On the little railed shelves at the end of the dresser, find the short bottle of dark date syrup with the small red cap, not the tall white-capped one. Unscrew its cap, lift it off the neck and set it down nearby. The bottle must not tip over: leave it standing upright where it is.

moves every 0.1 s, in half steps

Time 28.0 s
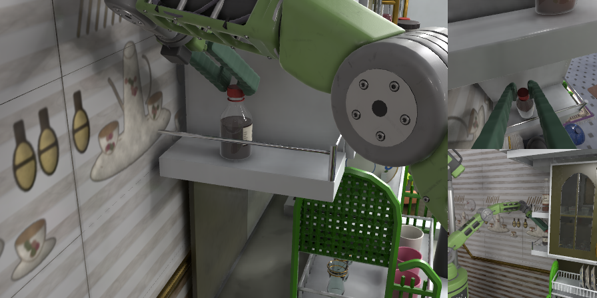C523 R505571497539558571588500452030e540537370

hold
hold
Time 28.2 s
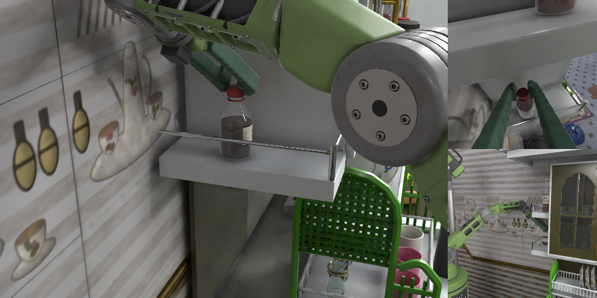C523 R505571497539558571588500452030e540537370

R500518502496500500500
R500532504494500497500
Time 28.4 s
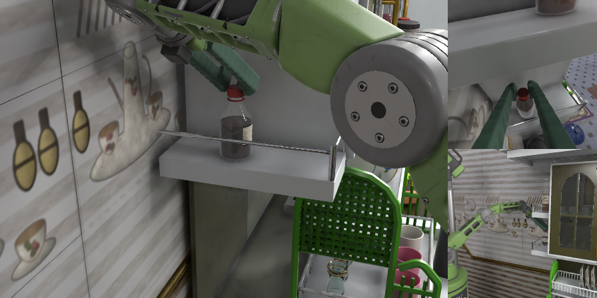C523 R505571497539559571588500452030e540537370

R499534506496494498500
R499536506496486500500
